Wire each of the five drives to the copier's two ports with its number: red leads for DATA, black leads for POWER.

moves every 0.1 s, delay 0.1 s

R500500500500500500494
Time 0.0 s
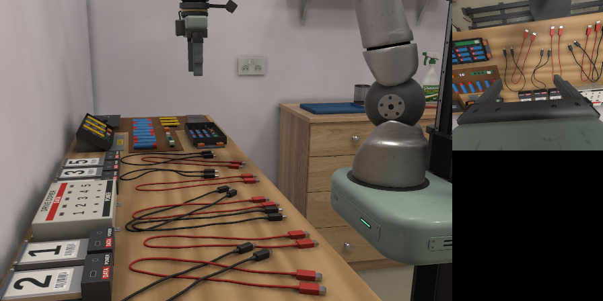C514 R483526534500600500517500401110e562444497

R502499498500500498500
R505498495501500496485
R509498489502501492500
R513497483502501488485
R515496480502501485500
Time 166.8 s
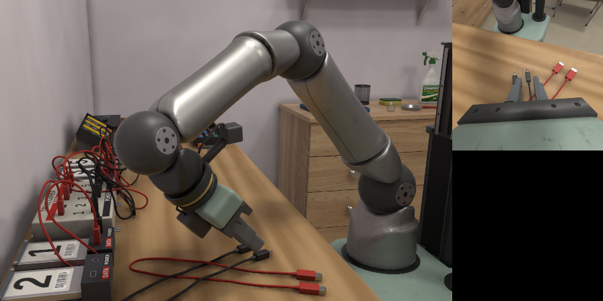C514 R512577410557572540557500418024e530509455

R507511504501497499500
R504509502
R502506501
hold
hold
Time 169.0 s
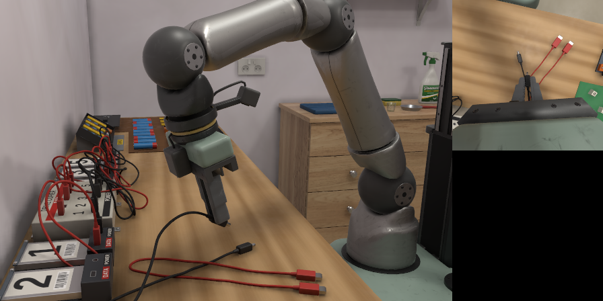C514 R496564405518598509546500411011e546496465

R476491492492505516500
R475493493493505516500
R475495493493505517500
R474497494493505517500
R474497494493505517500
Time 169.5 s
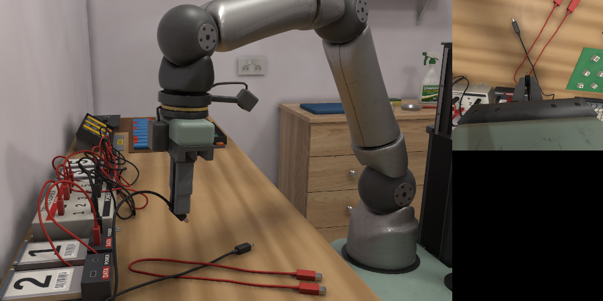C514 R482560401487599495537500407011e552493468

R473499494493505517500
R473501494494505517500
R473503494494505517500
R474503494495505518500
R474505495495505518500
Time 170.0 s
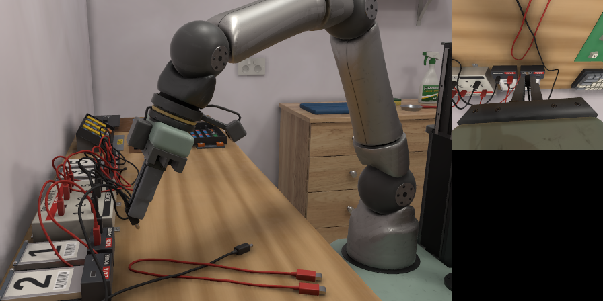C514 R467561398455588487527500404011e556491468

R476508495495505517500
R481512496496505516500
R487515497497504513500
R492513498498502509500
R495509499499501506500
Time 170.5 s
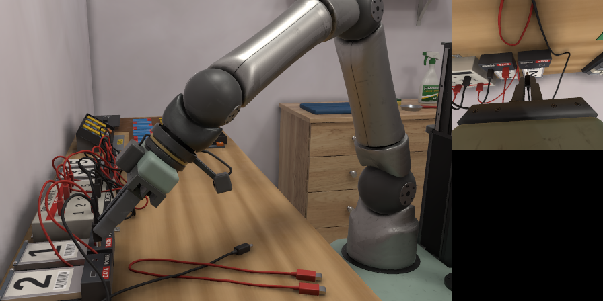C514 R457567396433573486520500402011e557492463

R498506499
R499504500500501501500
R500501500
hold
hold
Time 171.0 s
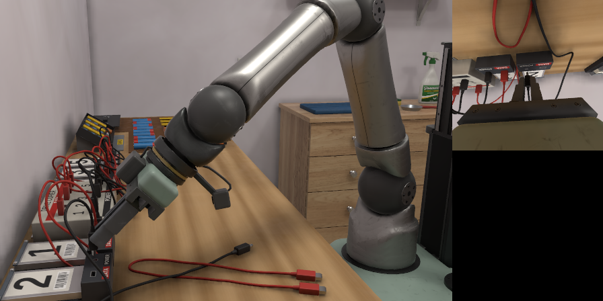C514 R457569395431571486519500402011e557492462

R500501501
R501503501
R501506500
R500507500
R499510500
R500512500
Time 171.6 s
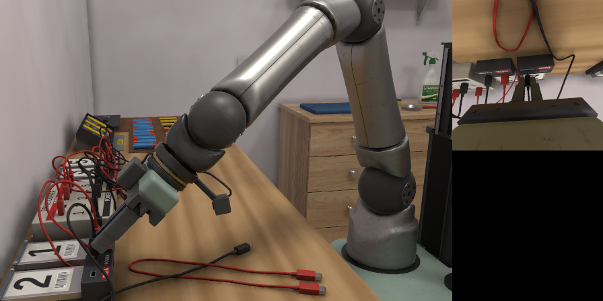C514 R457571396431571486519500402011e557492462

R500515500501500499500
R499518500501500497500
R499515500
R499514500
R500510500501500498500
R500505500
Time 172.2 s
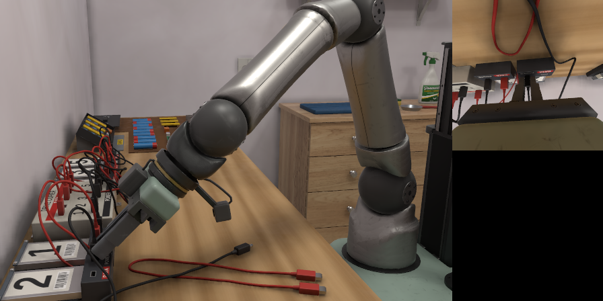C514 R457573395430570486519500402011e556493461

R500501500501500499500
R500498500
hold
hold
R500498501499500501513
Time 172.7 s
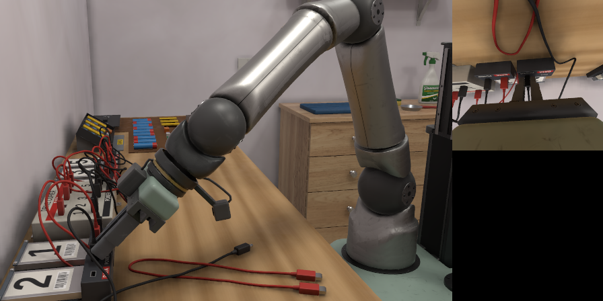C514 R457573395431571487519500402011e556493461

hold
R501498500500500500500
hold
hold
R503497501501501497500
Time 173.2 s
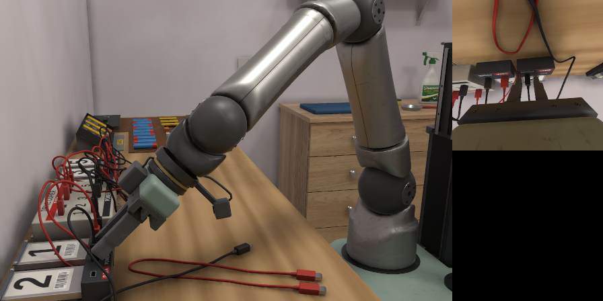C514 R457572396431571486519500402024e556493461

R508493502501502493500
R514487503502503489500
R519483504503504485500
R523483504503504482500
R525485503502504482500
